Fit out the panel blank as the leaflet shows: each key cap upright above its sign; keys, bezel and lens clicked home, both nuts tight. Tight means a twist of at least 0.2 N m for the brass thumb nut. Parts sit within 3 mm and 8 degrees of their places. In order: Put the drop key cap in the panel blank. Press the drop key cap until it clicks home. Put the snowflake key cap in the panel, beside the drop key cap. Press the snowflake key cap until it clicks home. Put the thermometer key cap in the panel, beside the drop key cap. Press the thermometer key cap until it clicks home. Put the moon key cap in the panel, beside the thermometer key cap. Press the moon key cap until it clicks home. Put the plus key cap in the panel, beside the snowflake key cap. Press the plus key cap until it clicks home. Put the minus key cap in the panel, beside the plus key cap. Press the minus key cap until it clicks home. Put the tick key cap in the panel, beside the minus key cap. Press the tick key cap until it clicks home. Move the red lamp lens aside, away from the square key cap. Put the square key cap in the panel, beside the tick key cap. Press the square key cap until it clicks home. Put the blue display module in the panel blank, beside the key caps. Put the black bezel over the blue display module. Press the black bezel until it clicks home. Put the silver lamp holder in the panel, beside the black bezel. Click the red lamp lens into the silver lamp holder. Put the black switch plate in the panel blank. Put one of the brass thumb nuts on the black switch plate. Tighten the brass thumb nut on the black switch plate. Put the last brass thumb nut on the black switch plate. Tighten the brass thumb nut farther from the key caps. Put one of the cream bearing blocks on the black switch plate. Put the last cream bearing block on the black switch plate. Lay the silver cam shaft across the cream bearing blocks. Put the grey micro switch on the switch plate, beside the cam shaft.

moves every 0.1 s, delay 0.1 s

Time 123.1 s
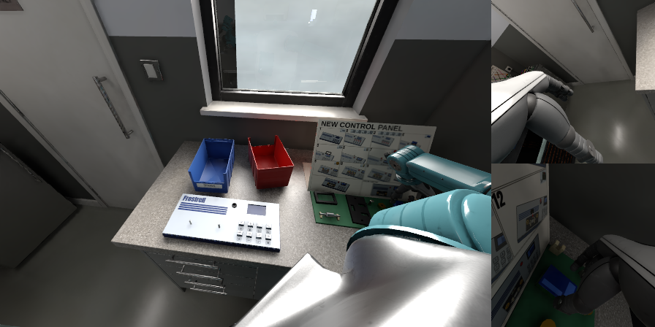C541 R647630338500600500594500465033t515514624i515580626m507543574e618559278 L377553260500600500558500419096t515512623i521394624m504394625e373548184 E463541

R500510500
R500507500
hold
hold
hold
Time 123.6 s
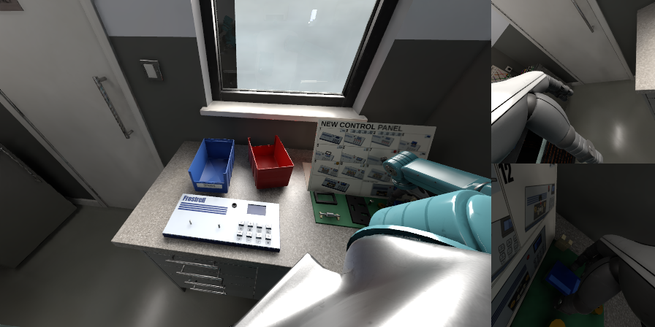C541 R647634338500600500594500465033t515514624i515580626m507543574e617560279 L377553260500600500558500419096t515512623i521394624m504394625e373548184 E463541

Rt500506500i500495500
R500500500500499500500
Rt500506500i500495500
R500500500500501500500t500505500i500494500
R500500500500501500500t500504500i500494500
R500500500500499500500t500501500i500497500
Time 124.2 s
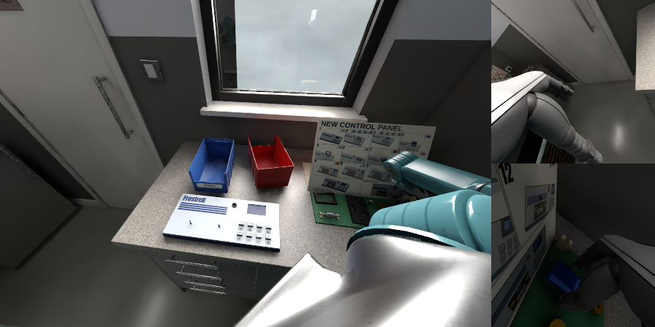C541 R647634338500600500593500464024t515520625i515574626m507543574e617560279 L377553260500600500558500419096t515512623i521394624m504394625e373548184 E463541

R500500500500499500500t501506499i501493499m500500499
R500499500500501500500t501511497i501488497m500500497
R500493500t501513497i501487497
R499485500500500500500t501515497i502485497m500500497
R496475499500495500500i502486497m500500497
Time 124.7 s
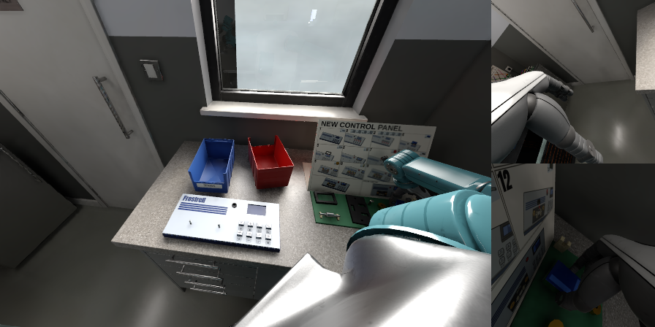C541 R647631338500600500594500465022t515520624i515572625m507543571e618559278 L377553260500600500558500419096t515512623i521394624m504394625e373548183 E463541

R490469499500488500500m500500497
R475473499500478502500m500500497
R461481499500468504500e504495471
R454489499499462505500m500500497
R453494499499459506500
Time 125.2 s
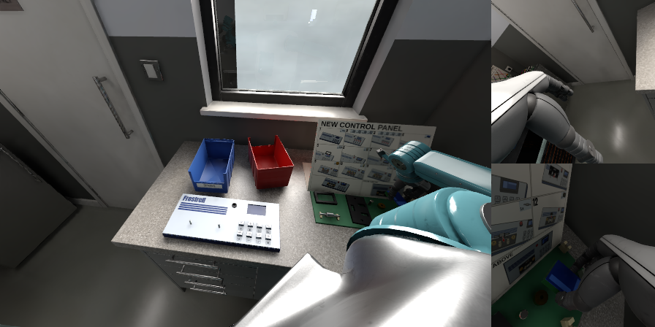C541 R632619338496600499600504509022t515520624i515572625m507543567e620554265 L377553260500600500558500419096t515512623i521394624m504394625e373548184 E463541

R455498500498458507500
R456500500497457507500m500501497e501492482
R457501500496457507500e501493488
R458500500495457506500e500490495
R460500500495456504500e501488502
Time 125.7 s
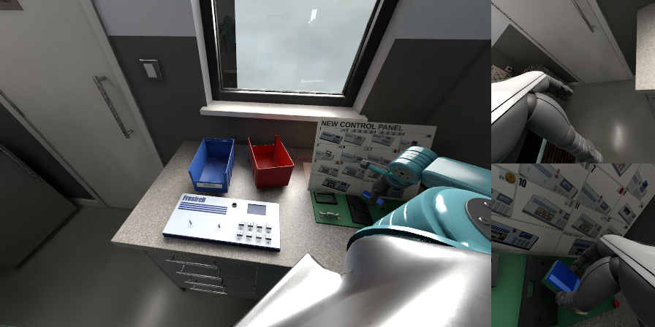C541 R609618338490599487564517575023t515520624i515572625m507544563e621548257 L377552260500600500558500419096t515512623i521394624m504394625e373547184 E463541

R460501500496456503500
R460501500496456502500
R461501500497456502500e501487516
R461500500497456501500e500491520
R462500500498456501500e499493523
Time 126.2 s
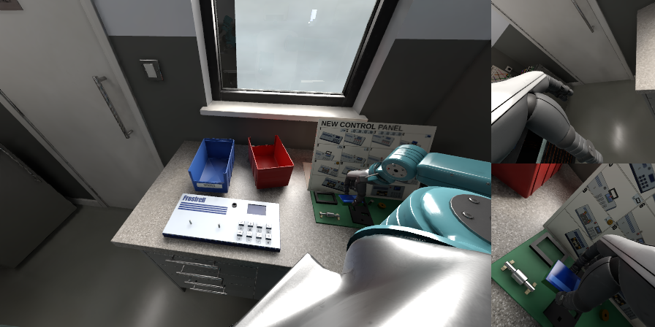C541 R588618338504597476489524597023t515520624i515572625m507544563e621542264 L377553260500600500558500419096t515512623i521394624m504394625e373547184 E463541

R462501499499456500500e499495523
R462500499500456500500e497499526
R462500498500456501500e496499528
R463500497500456502500e494502530
R463500497501456502500e493502531
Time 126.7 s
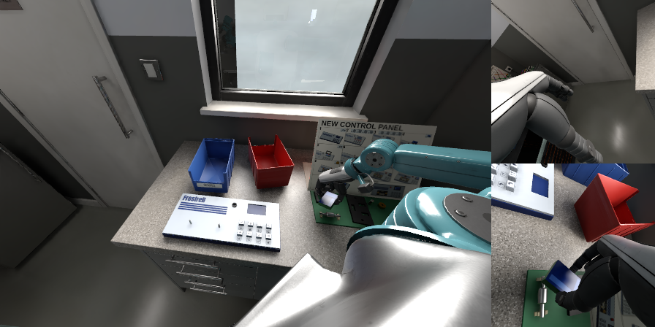C541 R569618337519597486422524558023t515520624i515572625m507544563e620540278 L377552260500600500558500419096t515512623i521394624m504394625e373547184 E463541

R463500498501456503500e491505533
R463500498501456504500e488507535
R462500498500456504500
R461499498500457505500
R461499498499457506500
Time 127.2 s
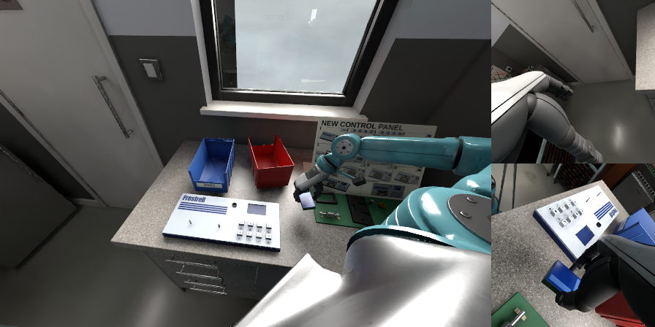C541 R549618337517598503403517484023t515520624i515572625m507544563e613542298 L377552259500600500558500419096t515512623i521394624m504394625e373547184 E463541

R461500498497457506500
R459501499497457505500
R457501499496457505500
R455502499495459505500e446500547
R454506499495462504500
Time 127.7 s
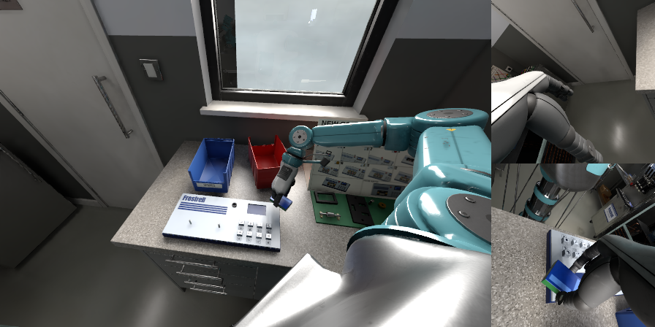C541 R528618337504600505436506423023t515520624i515572625m507544563e598543319 L377552259500600500558500419096t515512623i521394624m504394625e373547184 E463541

R456510500496465502500
R466516499497471501500
R477518500499479501500
R489513500500489501500
hold
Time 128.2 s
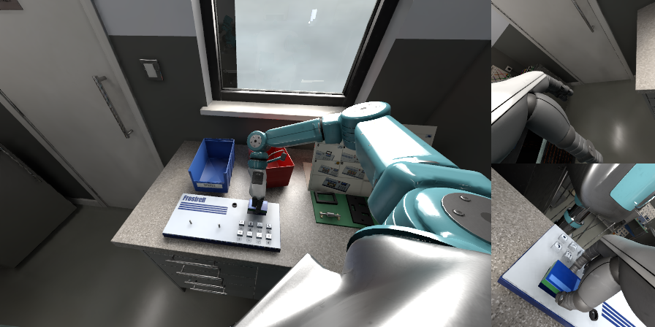C541 R510626337500600500484500401023t515520624i515572625m507544563e568548336 L377552260500600500558500419096t515512623i521394624m504394625e373547184 E463541

hold
hold
R500500500
R500501500500499499500
R500504500499499499500
R500506500498499500500
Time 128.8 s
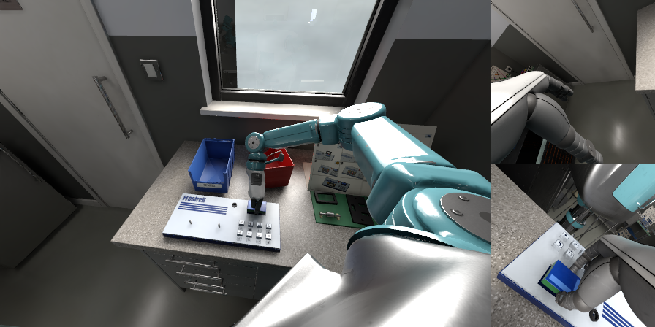C541 R510626337500600500485500401023t515520624i515572625m507544563e567548336 L377552260500600500558500419096t515512623i521394624m504394625e373547184 E463541

R501506500
R501505500499500500500
R500505500
hold
hold
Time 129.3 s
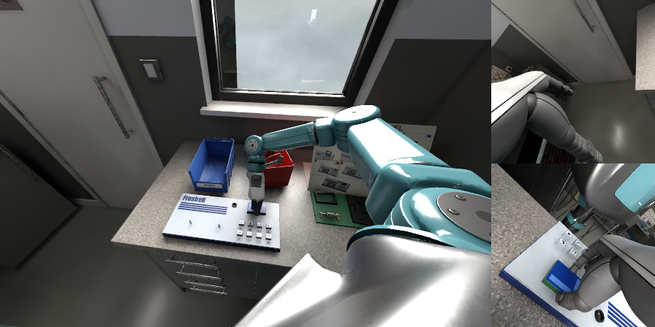C541 R510629337500600498485498401023t515520624i515572625m507544563e566550336 L377552260500600500558500419096t515512623i521394624m504394625e373547184 E463541

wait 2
R500501500t501510498i501490498
Rt500503500i500497500
Rt500499500i500501500
Rt500498500i500501500
R500500500t500498500i500501500
R500498500t500497500i500502500
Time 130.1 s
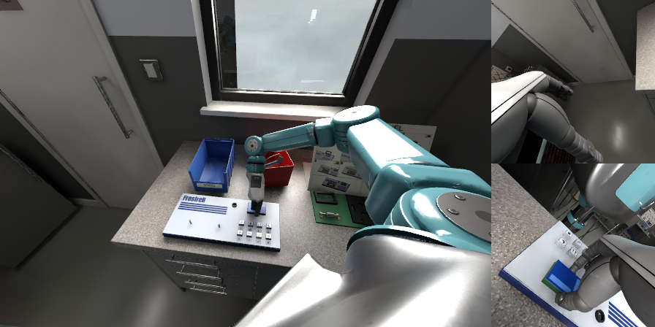C541 R510629337500600498485498401025t515519624i515574626m507544563e566550337 L377552260500600500558500419096t515512623i521394624m504394625e373547184 E463541

R500492500t500493500i500507500m500500502
R502486501500502500500t500489500i500512500m500499506e504491500
R513481502500508500500t500485500i500515499
R527479503500515500500t500483500i500517499m500500506
R543484502500524500500t500486500i500513500m499500506
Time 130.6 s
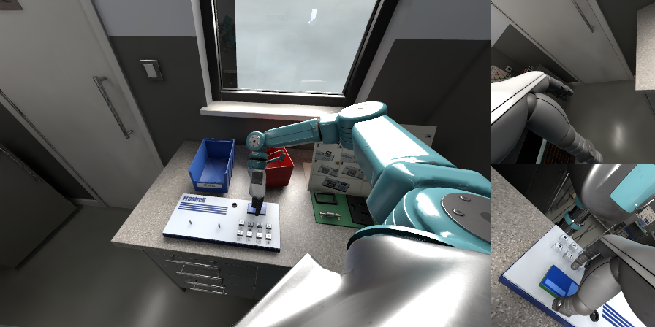C541 R512624337500600498481498402041t515509624i515585626m507543568e570547336 L377553260500600500558500419096t515512623i521394624m504394625e373547184 E463541

R553491502500532500500i500508500
R556496503500537500500
R556499506500539499500
R555500510500539499500m500500501
R555500515500539500500
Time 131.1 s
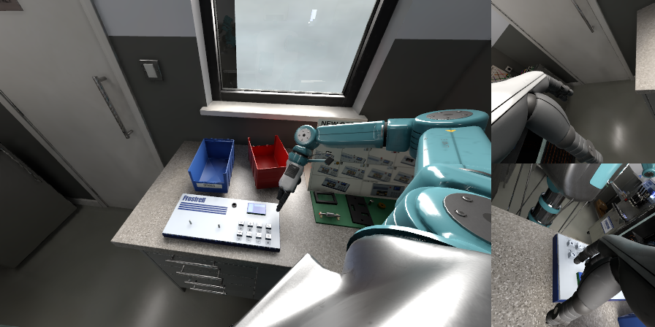C541 R541619339499600499425499434061t515495624i515598625m506543574e605543311 L377553260500600500558500419096t515512623i521394624m504394625e373547184 E463541

R555500520501538500500e529499457
R555501524501536499500e522501464
R554503525500533499500e515502473
R551505524500529499500
R541512519500522499500
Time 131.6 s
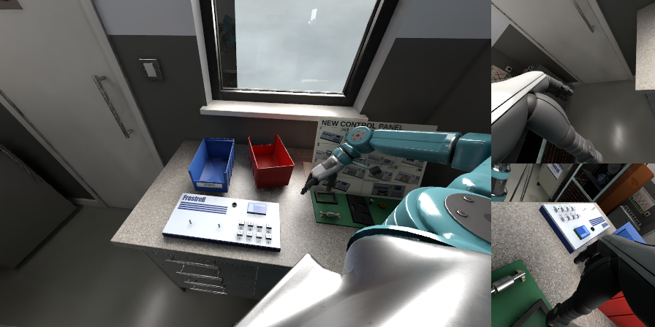C541 R568619348500600500401499489061t515495624i515598625m506543574e615542295 L377552259500600500558500419096t515512623i521394624m504394625e373547184 E463541

R530516513501515499500
R515511507501508500500
hold
R500500500
hold
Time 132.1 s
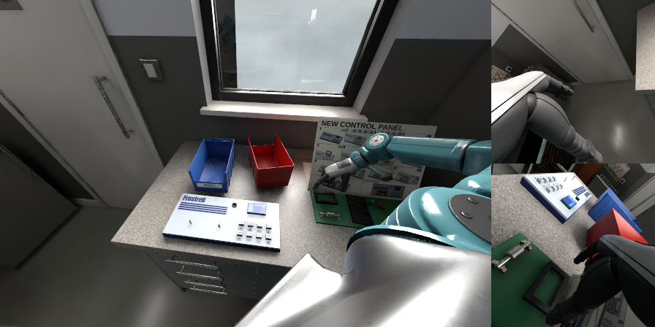C541 R581624354499600500401499514061t515495624i515598625m506543574e616543293 L377552260500600500558500419096t515512623i521394624m504394625e373547184 E463541

R500500500
R500502498
R499507495
R499512494
R500515495
R500515497
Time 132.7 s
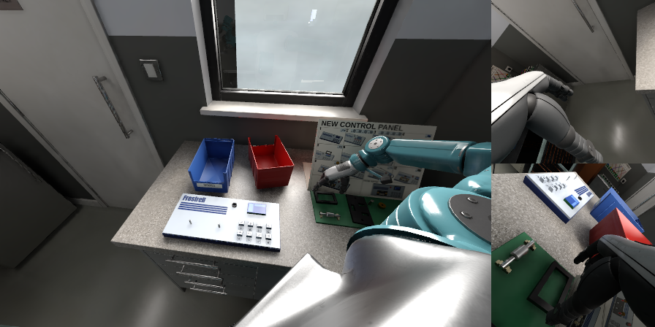C541 R581628352500600500401500514061t515495624i515598625m506543574e616544293 L377552260500600500558500419096t515512623i521394624m504394625e373547184 E463541

R500514499
R500511500
R500508501
R500505500
hold
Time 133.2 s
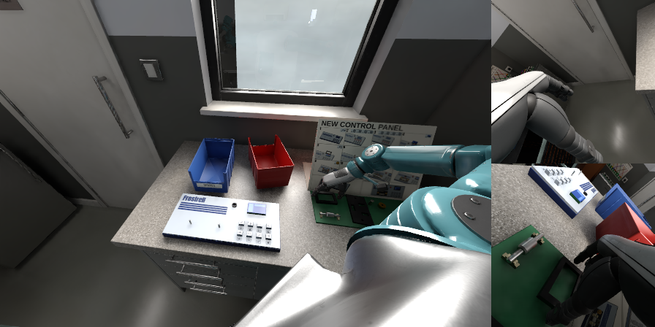C541 R581634352500600500401500514061t515495624i515598625m506543574e615545295 L377552260500600500558500419096t515512623i521394624m504394625e373547184 E463541

hold
R500500500
hold
Rt500503500i500497500
R500500500500499500500t500505500i500495500
Rt500505500i500495500
Rt500505500i500495500
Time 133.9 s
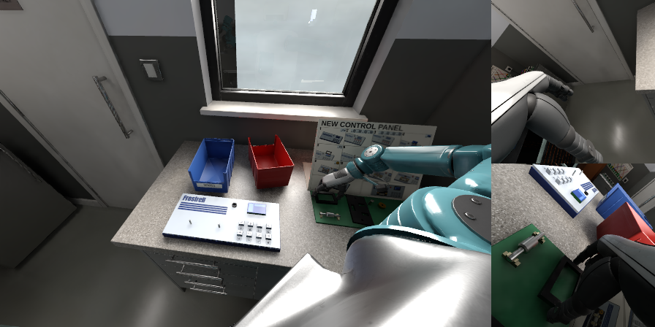C541 R581634352500600500401500513054t515499624i515593625m506543574e614545296 L377552260500600500558500419096t515512623i521394624m504394625e373547184 E463541

Rt500505500i500495500
Rt500501500i500499500
Rt500506501i500494501m500500499
Rt500511501i500489501m500500497
R500499500t501515501i501486501
R500494500m500500497
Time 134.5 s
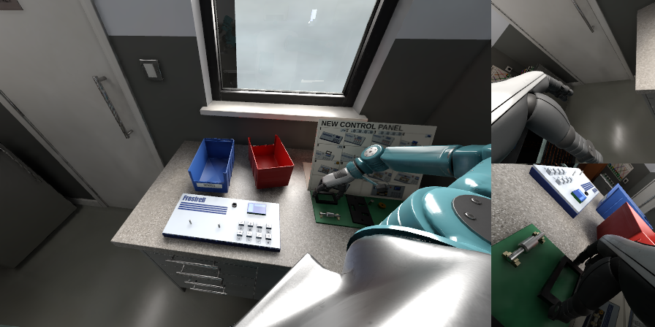C541 R581634352500600500401500513051t515501625i515591626m506543573e614545296 L377552260500600500558500419096t515512623i521394624m504394625e373547184 E463541

R499487500m501500497
R496476498m501500497
R489470496500501500500m500500497
R472472488
R455479481t500513500m500500497
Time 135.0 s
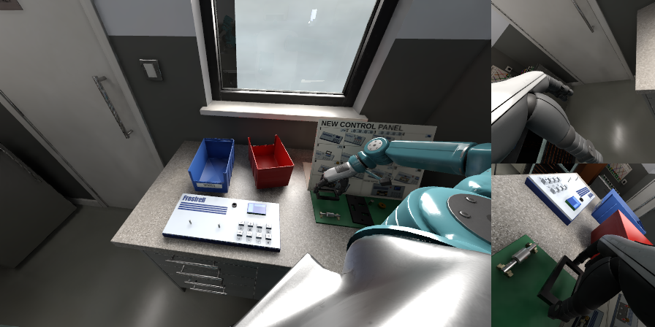C541 R578624351500600500401500514051t515501625i515591626m506543568e617542290 L377552260500600500558500419096t515512623i521394624m504394625e373547184 E463541

R445487477
R441494476500500500500
R439498477m500500497e494499515
R438499481
R436499488499501501500
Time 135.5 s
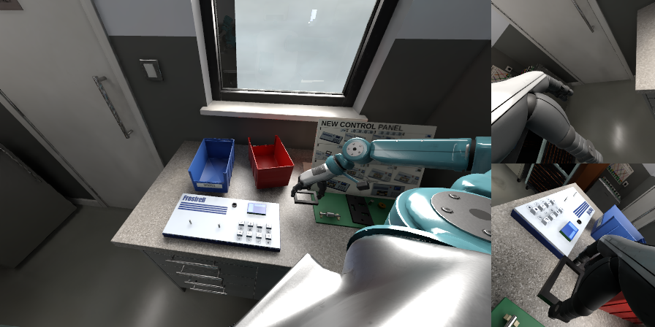C541 R547619340501600501401501514051t515502624i515591626m507544565e615539295 L377552260500600500558500419096t515512623i521394624m504394625e373547184 E463541

R435501493m500501499
R438503497
R443506499500501501500
R457512499
R471516498
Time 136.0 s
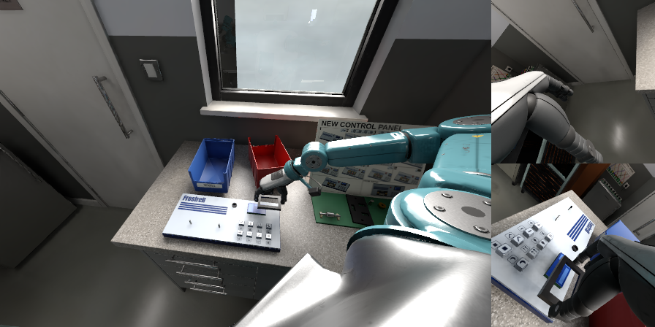C541 R515621338500600500401500515051t515502624i515591626m506544563e600545316 L377552260500600500558500419096t515512623i521394624m504394625e373547184 E463541

R486512499
hold
hold
hold
hold
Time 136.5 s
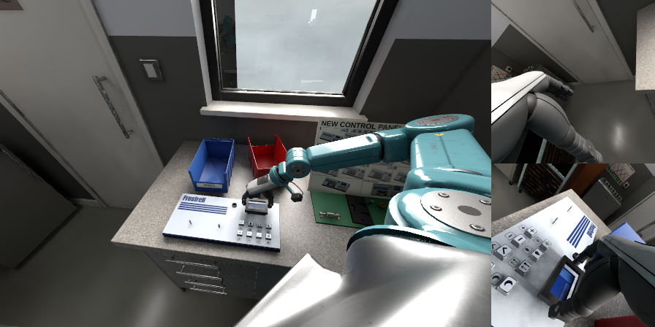C541 R510625337500600500401500515051t515502624i515591626m506544563e597547319 L377552260500600500558500419096t515512623i521394624m504394625e373547184 E463541

R500500500
R500502500500500501500
R501504500499500502500
R501505500
R500506500
R500506500
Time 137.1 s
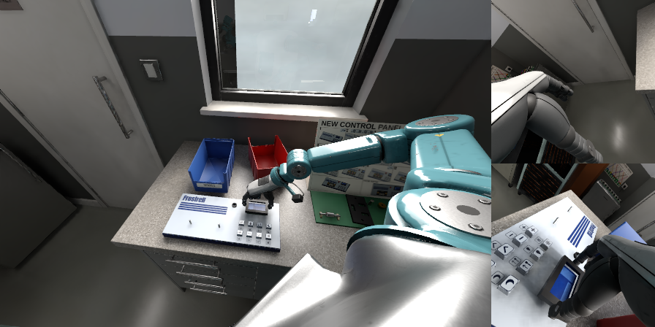C541 R510626337498600499401498515051t515502624i515591626m506544563e597547319 L377552260500600500558500419096t515512623i521394624m504394625e373547184 E463541

R500506500
R500504500
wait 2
R500501500t501509501i500491501
Rt500503500i500497500
Rt500499500i500501500
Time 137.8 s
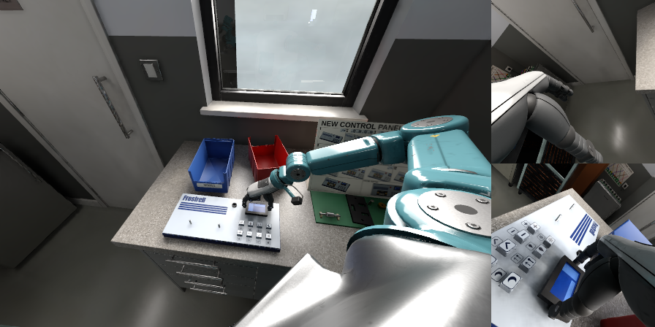C541 R510629337498600499401498515053t515501624i515592625m506544563e597548320 L377552260500600500558500419096t515512623i521394624m504394625e373547184 E463541

R500500500t500499500i500501500
Rt500498500i500502500
R500499500t500498500i500502500
R500497500t500496500i500504500
R500495501m500499503
R500494501m500500506
R500493500m500499508
R500494500m500500506
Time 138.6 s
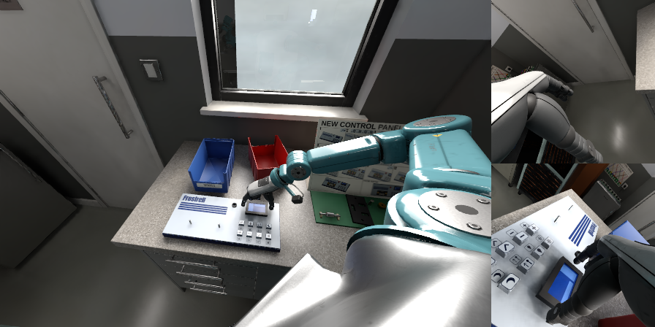C541 R510627337498600499401498515060t515496624i515598626m506544565e597547319 L377552260500600500558500419096t515512623i521394624m504394625e373547184 E463541

R500496500m500500505
Ri500501500m500500503
Rm500500503
hold
hold
Rt500506500i500494500
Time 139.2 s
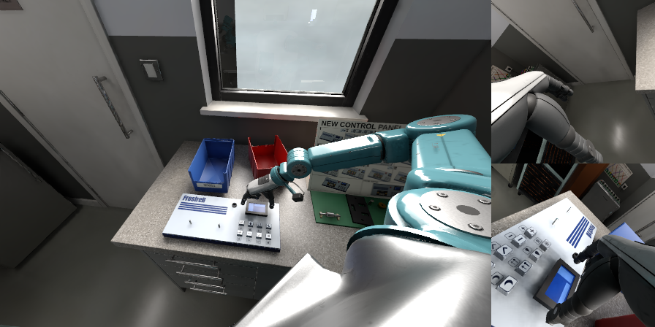C541 R510625337498600499401498515061t515495624i515599625m506543574e598547319 L377552260500600500558500419096t515512623i521394624m504394625e373547184 E463541

Rt500512500i500489500
Rt500512500i500489500
Rt500512500i500490500
Rt500502500i500499500
Rt500506500i500495500m500500499
Rt500503500i500497500m499500500
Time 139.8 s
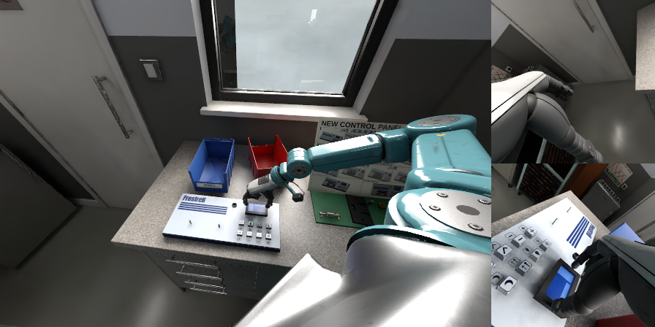C541 R510625337498600499401498515040t515509624i515586626m506543574e598547319 L377552260500600500558500419096t515512623i521394624m504394625e373547184 E463541

hold
Rt500499500i500500499
Rt500505500i500495500m500500499
Rt500501500i500498500m501500500
Rt500503500i500496500
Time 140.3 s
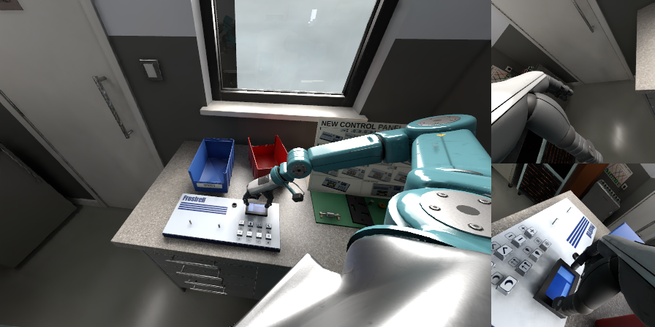C541 R510625337498600499401498515032t515514624i515580625m506543574e598547319 L377552260500600500558500419096t515512623i521394624m504394625e373547184 E463541

Rt500499500i499500500
Ri500501500
R500500500500500499500i500501500
R499501501501500498500
R498504501
R499507501
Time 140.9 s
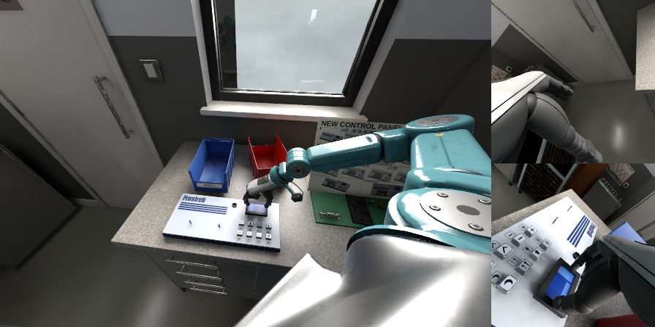C541 R510626338500600500401500515033t515514624i515580625m507543574e597547320 L377552260500600500558500419096t515512623i521394624m504394625e373547184 E463541

R500508500
R501511500t500501500
R501512500
R502512500t500503500
Ri500503500
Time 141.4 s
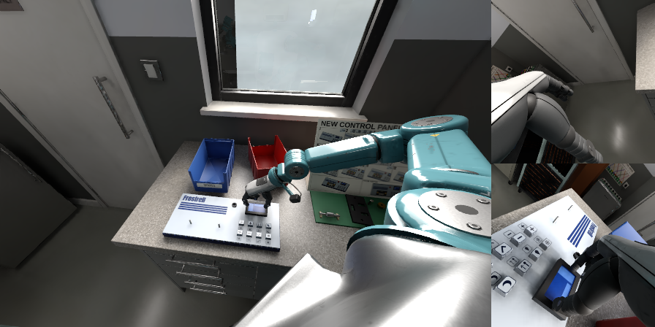C541 R509626338500600500401500515034t515512624i515578625m507543574e596548321 L377553260500600500558500419096t515512623i521394624m504394625e373547184 E463541

hold
Rt500504500i500503501
Rt500505500i500503501
R503507500i500504501
R503502500
R501496501t501505501
R500489501t501503500
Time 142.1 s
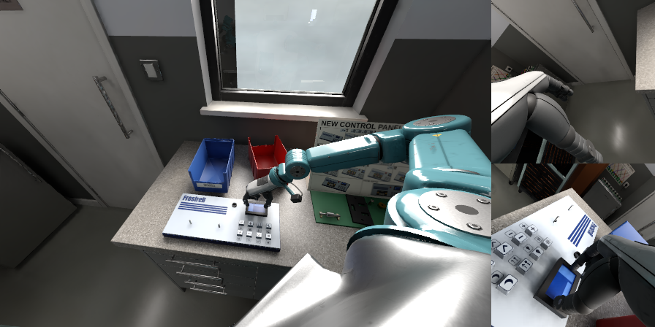C541 R510626338500600500401500515032t515516624i515582626m507543574e597547319 L377552260500600500558500419096t515512623i521394624m504394625e373547184 E463541

R500487500t500499500i500499500
R500490499t500497500
Ri500498500
hold
hold
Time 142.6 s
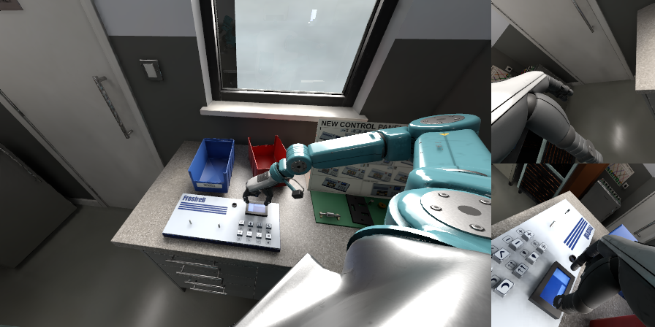C541 R510622338500600500401500515033t515514625i515580626m507543574e598546319 L377552260500600500558500419096t515512623i521394624m504394625e373547184 E463541

hold
Rt500499500i500501500m500500501
Rt500493501i502507501m499501512
Rt500484501i504513501m498513534
Rt500482500i505521499m499544548
Rt500481498i506519498m501558539
Rt500487497i505512497m502552518
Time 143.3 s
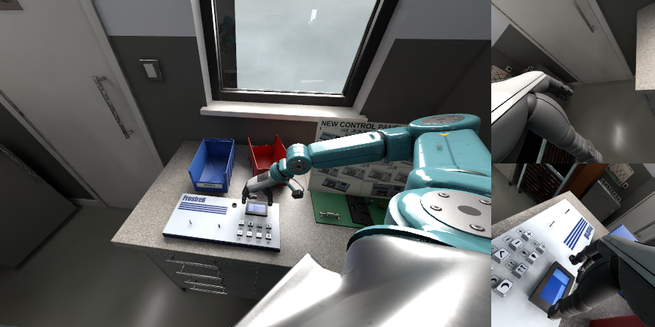C541 R510622338500600500401500515079t515496625i520601626m505578623e598546319 L377552260500600500558500419096t515512623i521394624m504394625e373547184 E463541

Ri504505499m502527503
Rm500510499
hold
hold
hold
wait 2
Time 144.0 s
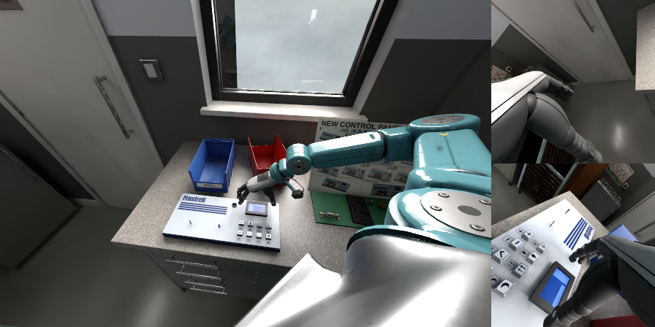C541 R510622338500600500401500515096t515488623i524606624m506606625e598546319 L377552260500600500558500419096t515512623i521394624m504394625e373547184 E463541

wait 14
R506496501500501500500t500510502i500492501m500495500
R513492501500503500500t500516502i500487501m500490500
R525492502500507500500t500517501i500486501m500488500
R538495503500511500500t500512500i500489500m500488500
R551497503500516500500t500510500i500489500m500488500e532486460
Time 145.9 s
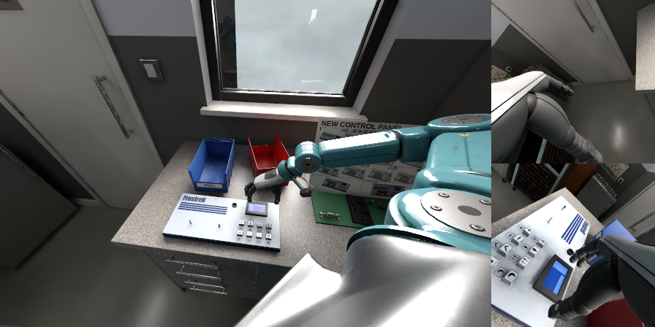C541 R518619338500600500403500522075t515504625i524592626m506596625e603544314 L377552260500600500558500419096t515512623i521394624m504394625e373547184 E463541

R560499504500521499500t500512500i500489500m500488500e532487452
R564500504500524499500t500515500i500489500m500488500
R565500504500526500500i500488500m500488500
R566501504500528500500t500509500i500488500m500488500
R566500505500529500500t500509500i500487500m500488500e513491450
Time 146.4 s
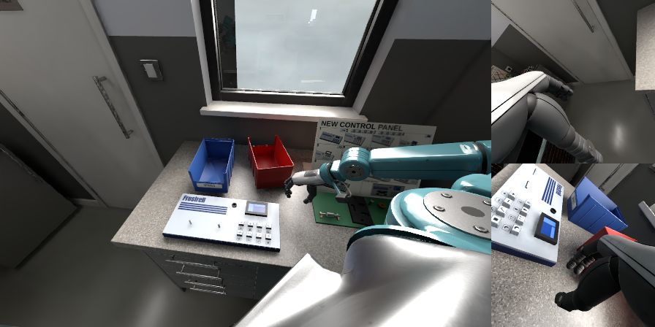C541 R554619340500600500423500564038t515521625i524573626m506576625e619534283 L377553260500600500558500419096t515512623i521394624m504394625e373547184 E463541

R565500505500530500500t500508500i500494500m500489500e509497453
R565500505500530499500t500503500i500495500m500495500e506500457
R565500505500529499500m500499500e503501463
R566500505500529500500t500504499i500496499m500498499e501502469
R566499505500528500500t500502500i500499500m500498500e500503475
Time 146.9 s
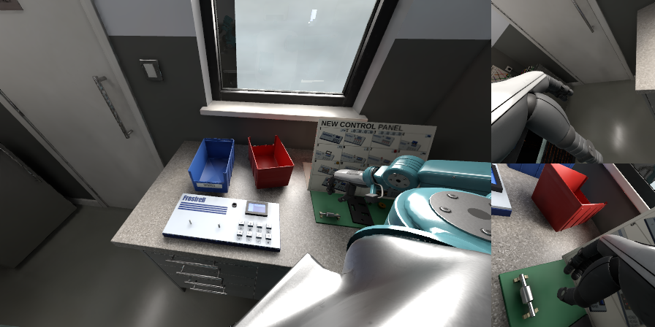C541 R588618342499600500468500595023t515527625i524564626m506567625e621533262 L377552260500600500558500419096t515512623i521394624m504394625e373547184 E463541

R566500504500526499500t500504499i500498499m500498499e500502480
R564500505500523499500t501506498i499497499m500497499e500502488
R560502505500520499500t500499500i500501500m501500500e500502495
R549506504500515499500t500498501e500503501
R536509503500510500500e500504504
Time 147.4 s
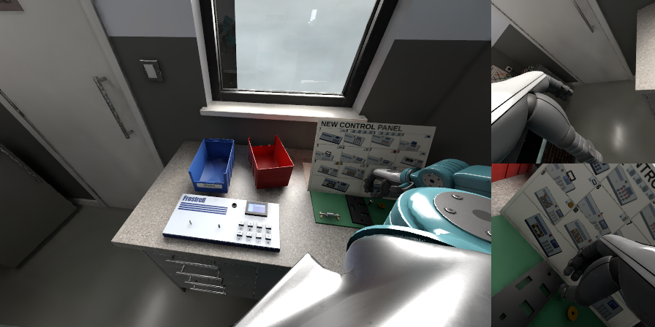C541 R620620343500600500507500600018t515531624i524563625m507564625e621535257 L377553260500600500558500419096t515512623i521394624m504394625e373547184 E463541

R519507501500505500500
R506502500500502499500
hold
hold
R500500501
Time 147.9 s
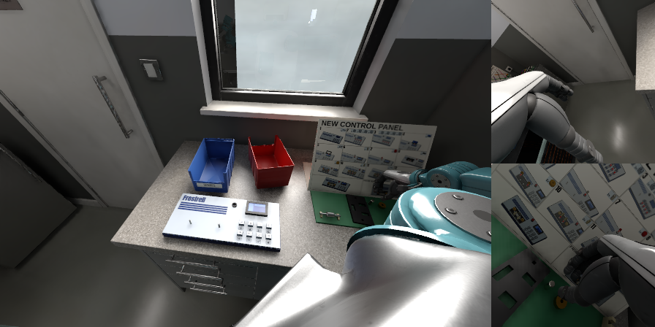C541 R625621343500600500512500599020t515529625i524564625m507565625e621535258 L377552259500600500558500419096t515512623i521394624m504394625e373547184 E463541

R499503501
R496507501
R494511501
R494515500
R497516500
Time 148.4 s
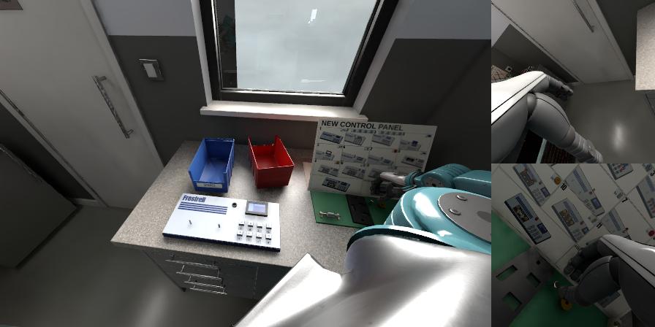C541 R623624344500600500512500599020t515529625i524564625m507565625e621537258 L377552260500600500558500419096t515512623i521394624m504394625e373547184 E463541

R499515500
R499512500
R500508500
R501504500
R500502500
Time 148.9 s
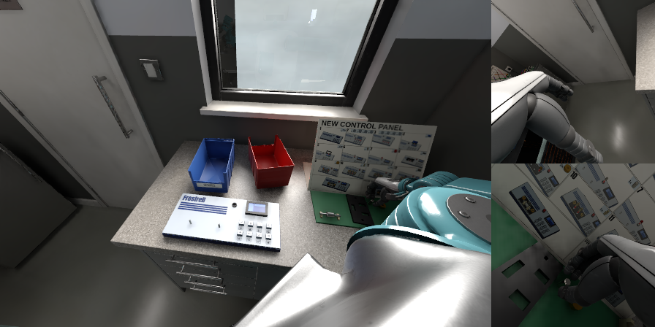C541 R623631344500600500512500599020t515529625i524564625m507565625e621542260 L377552259500600500558500419096t515512623i521394624m504394625e373547184 E463541

hold
hold
hold
R500500500500499500500t500506500i500495500m500495500
hold
Rt500506500i500495500
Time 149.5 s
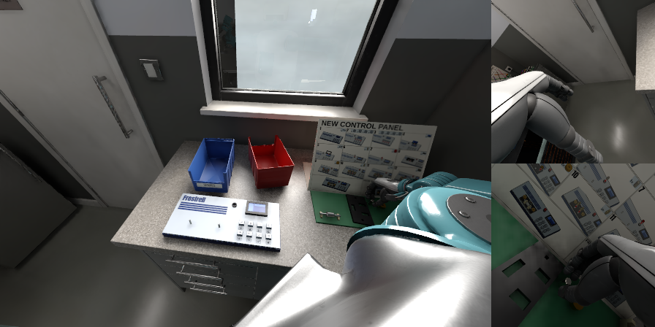C541 R623631344500600500511500599016t515531625i524562625m507563625e621542260 L377552259500600500558500419096t515512623i521394624m504394625e373547184 E463541

Rt500506500i500495500m500495500
Rt500505500i500495500m500495500
Rt500505500i500495500m500495500
Rt500503499i500499500m499499500
R500499500500501500500t501509496i499497498m499497498
